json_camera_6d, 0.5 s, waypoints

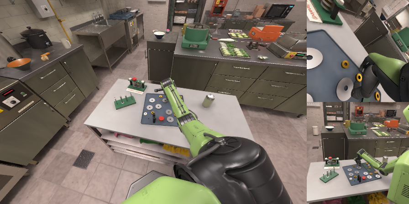R 119 -44 869, 23 72 66, 0 -68 74, 19, tips 17 23 106, 17 71 108, 6 44 74, -10 40 66. Head -28 49. Camera 633, 0 -66 -75
{"arm": {"position": [0.119, -0.044, 0.869], "rotation": [-0.973, 0.170, 0.158, 0.002, -0.676, 0.737], "gripper": 0.019, "thumb": [0.017, 0.023, 0.106], "index": [0.017, 0.071, 0.108], "middle": [0.006, 0.044, 0.074], "ring": [-0.010, 0.040, 0.066]}, "head": [-0.495, 0.847]}

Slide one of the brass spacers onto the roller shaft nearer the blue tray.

{"arm": {"position": [0.129, -0.028, 0.863], "rotation": [-0.966, 0.195, 0.169, -0.007, -0.675, 0.738], "gripper": 0.020, "thumb": [0.017, 0.022, 0.106], "index": [0.016, 0.071, 0.108], "middle": [0.006, 0.044, 0.074], "ring": [-0.010, 0.040, 0.066]}, "head": [-0.494, 0.847]}
